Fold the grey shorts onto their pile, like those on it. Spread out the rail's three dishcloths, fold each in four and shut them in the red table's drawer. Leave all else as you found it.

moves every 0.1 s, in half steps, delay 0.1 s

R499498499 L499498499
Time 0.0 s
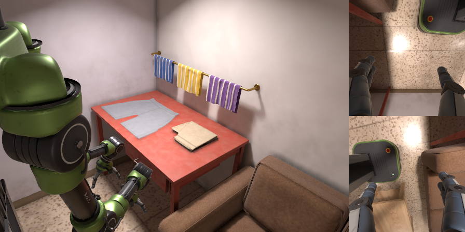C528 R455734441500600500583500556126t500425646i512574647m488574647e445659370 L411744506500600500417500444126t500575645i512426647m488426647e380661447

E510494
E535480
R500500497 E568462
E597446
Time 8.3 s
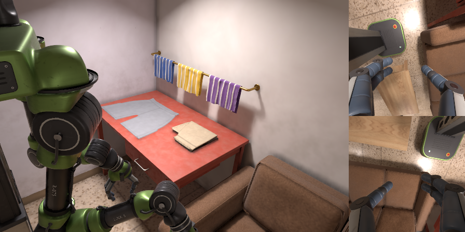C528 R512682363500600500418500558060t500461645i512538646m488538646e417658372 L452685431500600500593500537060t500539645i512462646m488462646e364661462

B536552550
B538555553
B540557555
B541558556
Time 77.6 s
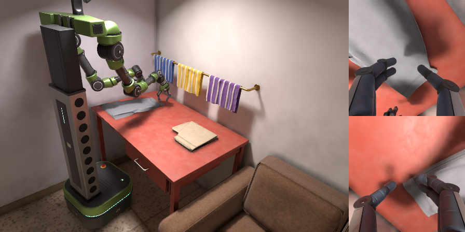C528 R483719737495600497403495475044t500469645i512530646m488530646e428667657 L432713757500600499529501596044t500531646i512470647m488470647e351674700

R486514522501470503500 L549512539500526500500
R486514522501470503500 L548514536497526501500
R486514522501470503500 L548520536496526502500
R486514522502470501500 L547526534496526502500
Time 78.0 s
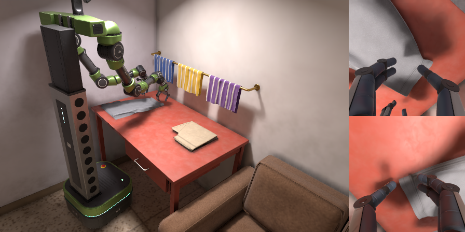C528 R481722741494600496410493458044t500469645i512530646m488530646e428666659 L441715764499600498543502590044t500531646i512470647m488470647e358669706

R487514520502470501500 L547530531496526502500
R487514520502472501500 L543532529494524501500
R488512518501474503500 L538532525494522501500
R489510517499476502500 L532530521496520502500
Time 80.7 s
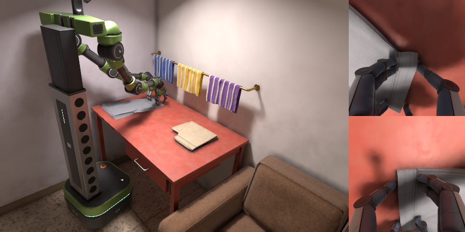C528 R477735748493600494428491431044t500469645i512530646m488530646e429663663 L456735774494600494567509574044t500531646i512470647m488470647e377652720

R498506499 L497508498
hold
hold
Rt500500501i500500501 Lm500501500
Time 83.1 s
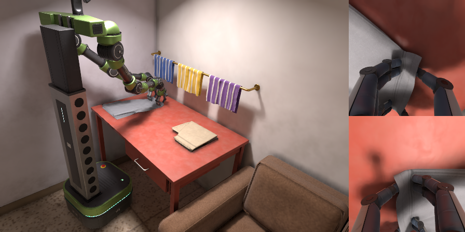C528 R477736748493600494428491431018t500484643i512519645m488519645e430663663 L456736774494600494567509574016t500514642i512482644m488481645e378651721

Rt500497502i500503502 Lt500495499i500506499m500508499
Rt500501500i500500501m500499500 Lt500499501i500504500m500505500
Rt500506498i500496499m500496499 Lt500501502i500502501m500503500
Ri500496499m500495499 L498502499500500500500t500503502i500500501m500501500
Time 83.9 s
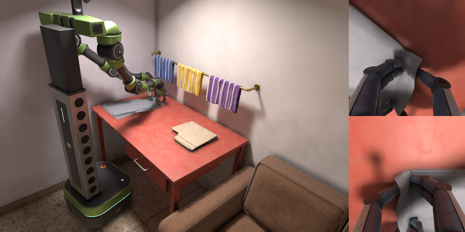C528 R477736748493600494428491431005t500492641i512514644m488513644e430663663 L456736774494600493567509574012t500514644i512486645m488484645e378651721

Rt500507498 Lt500495498i500504499m500505499
Rt500509497i500490497m500491498 L497506498t500489495i500508497m500509497
Rt500508497 Lt500487494i500511496m500512496
Rt500511495i500488496m500489496 Lt500485493i500513495m500515495
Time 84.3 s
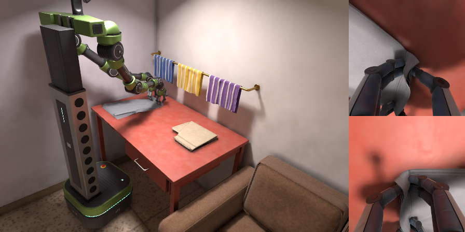C528 R477736748493600494428491431000t500495640i512511644m488510644e430663663 L456736774494600493567509574005t500509642i512488645m488487645e378651721

Rt500512494i500487496m500488496 Lt500486493i500514495m500515495
Rt500513493m500488495 Lt500485493
Ri500488495m500488495
Rt500514493i500487495m500488495 Li500514494m500514494
Lt500485492m500515494
hold
Rm500487495
Ri500487494
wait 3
R499502497 L496500499
R498498496501500498500 L496496499501500498500
R498490496502500497500 L496488499502500497500
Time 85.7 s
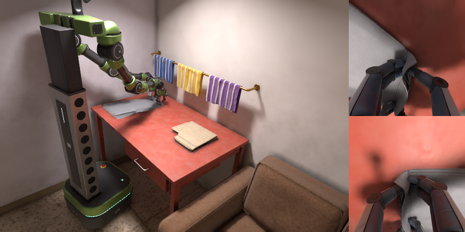C528 R477736748493600494428491431000t500495641i512510644m488509644e430663663 L456736774494600493567509574002t500508642i512489645m488489644e378651721

R496480495t500514493 L494480498505500496500
R496468495505500496500 L493468496505500496500
R494460494506500494500m500487494 L494460494506500494500t500484492i500514494
R493454493507500493500t500514492 L493454493507500493500
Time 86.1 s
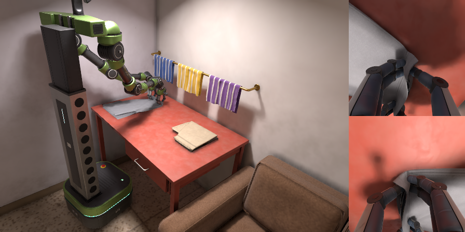C528 R477733748495600496428493431000t500495641i512509644m488509644e428665661 L455733774496600495567506574001t500508642i512490645m488491644e374655719

R491452492505500492500 L491452492507500493500
R491450492508500491500 L490450493507500493500i500515494
R491450492508500491500 L488450492508500491500
R489450491508500491500 L488450490508500491500
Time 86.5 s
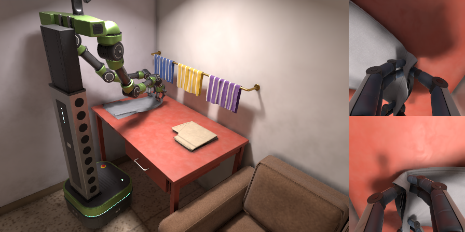C528 R476725747500600500428500431000t500495641i512509644m488509644e425668656 L454725773500600500567500574001t500508642i512490645m488491644e369661715

R486452488507500490500 L486452488509500489500
R483454486508500488500 L484452487509500489500
R481454485509500489500 L481454485509500489500
R479454484509500489500 L480454482509500489500
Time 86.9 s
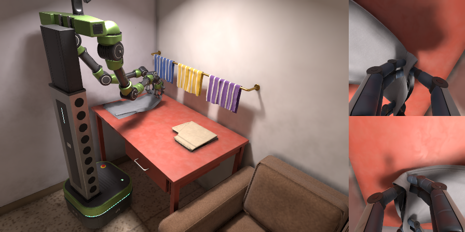C528 R473716745507600506428509431000t500495641i512509644m488509644e421672650 L452716771507600506567491574001t500508642i512490645m488491644e361667709

R479454481509500489500 L477456480509500489500
R475458479508500488500 L475456479509500489500
R474458478508500488500 L474458478509500489500
R474462478508500488500 L474460478509500489500
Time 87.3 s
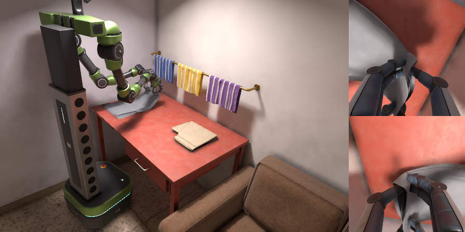C528 R470709743513599511429517432000t500495641i512509644m488509644e418674646 L449709768513599511566483573000t500508642i512490645m488491644e356670706

R474466478508500491500 L474466481507500490500
R477470480507500493500 L476472482505500492500
R481476485506500494500 L481476485504500493500
R486482488503500495500 L486482488
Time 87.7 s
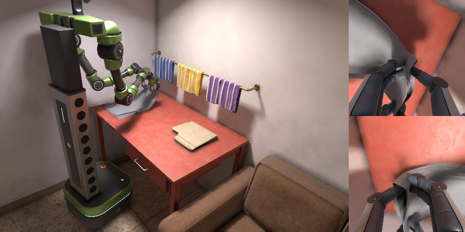C528 R466702739518597516430524433000t500495641i512509644m488509644e415676640 L445702765519597516565475572000t500508642i512490645m488491644e350674702

R489488491502500497500 L489488491502500497500
hold
L496496495
hold
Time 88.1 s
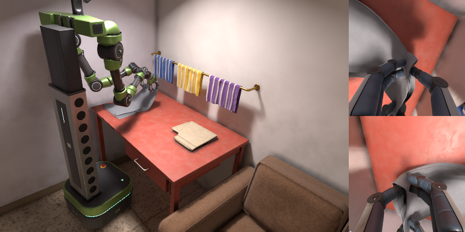C528 R464700738521596518431527433000t500495641i512509644m488509644e413677638 L443700764521596517564473572000t500508642i512490645m488491644e347675700

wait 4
L500496500
hold
hold
L499498497
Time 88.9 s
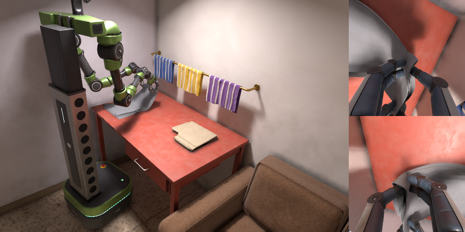C528 R464700737521596518431527433000t500495641i512508644m488509644e413677638 L443700764522596517564473572000t500508642i512490645m488491644e347675700

hold
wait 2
B496501500
B487503500
B475505500
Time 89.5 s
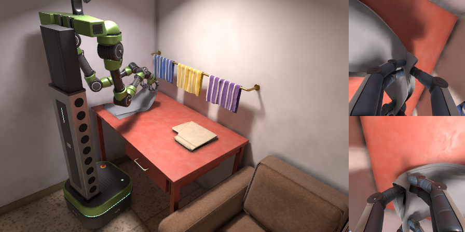C528 R464700737521596517431527433000t500495641i512508644m488509644e413677637 L443700763521596517564473572000t500508642i512490645m488491644e347675700

B463507500
B453509500
B445511500
B440512500
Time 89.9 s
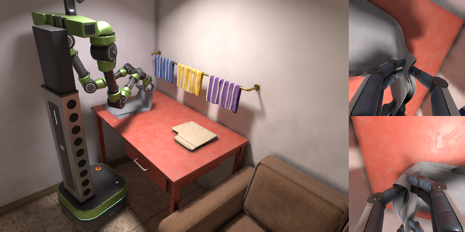C528 R453700728521596518431527433000t500495641i512508644m488509644e401677628 L431700754521596517564473572000t500508642i512490645m488491644e335675690

B437513500
B436513501
B437512501
B441511500
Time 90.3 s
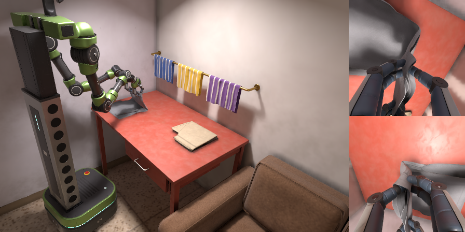C528 R431700711521596518431527433000t500495641i512508644m488509644e381677611 L410700737522596517564473572000t500508642i512490645m488491644e314675673

B447511500
B455509500
B465507500
B476505500
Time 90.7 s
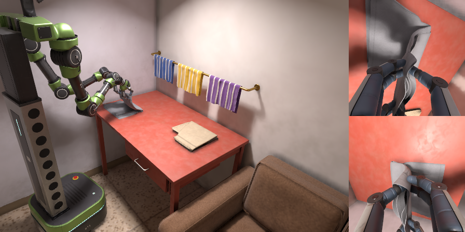C528 R413700696521596518431527433000t500495641i512508644m488509644e363677596 L391699721522596517564472572000t500508642i512490645m488491644e296675658

B488502500
hold
hold
hold
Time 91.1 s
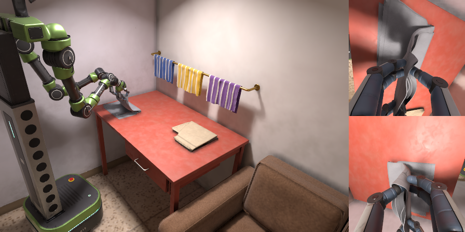C528 R408700692521596518431527433000t500495641i512508644m488509644e358677592 L387700718522596517564473572000t500508642i512490645m488491644e291675654

hold
hold
hold
hold
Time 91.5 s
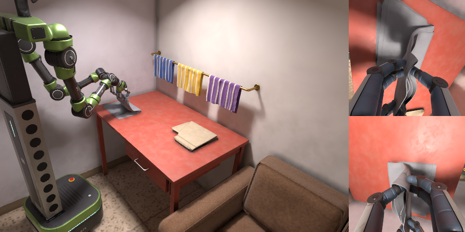C528 R408700692521596518431527433000t500495641i512508644m488509644e358677592 L387700718522596517564473572000t500508642i512490645m488491644e291675654

R500500500
hold
hold
hold
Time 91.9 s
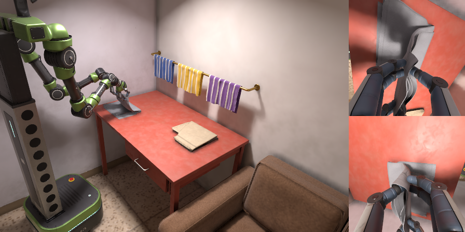C528 R408700692521596518431527433000t500495641i512508644m488509644e358677592 L387700718521596517564473572000t500508642i512490645m488491644e291675654

R494500494 L494500494
R491502492501500498500 L491502492501500498500
R486508486502500497500 L484508487502500497500
R480510482503500495500 L480512482503500495500
